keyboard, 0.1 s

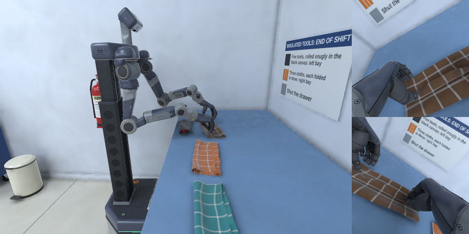R 192 420 1074, 36 92 18, 93 -37 6, 0, tips 16 43 125, 23 51 126, 3 49 126, -12 47 122, -27 49 110. L 225 414 1261, 4 99 -15, -100 3 -6, 40, tips 15 -20 124, 21 -74 125, 4 -74 126, -13 -75 122, -27 -77 110. Base. Camera 1282, -1 30 95, 100 4 0

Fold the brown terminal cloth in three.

-
